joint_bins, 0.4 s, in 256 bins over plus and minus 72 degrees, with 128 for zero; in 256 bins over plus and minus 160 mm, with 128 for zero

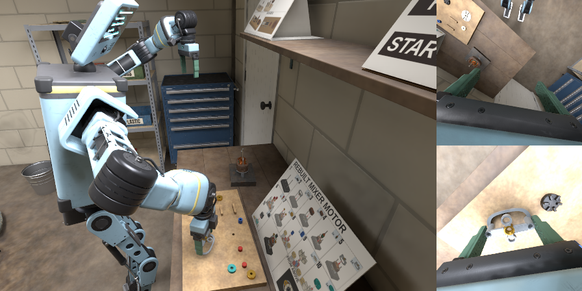R joints 56 100 -89 126 68 -53 84, 202 -478 869, 0 0 -100, 77 64 0, 87. L joints 121 7 -73 71 -74 115 -109, 432 11 1317, 0 0 -100, 0 100 0, 110. Torso joints 511. Base. Camera -54 -992 1547, 46 74 -48, 84 -54 -2

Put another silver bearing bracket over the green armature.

137 120 146 133 139 102 130 169 128 128 128 128 128 128 128 255 128 128 128 128
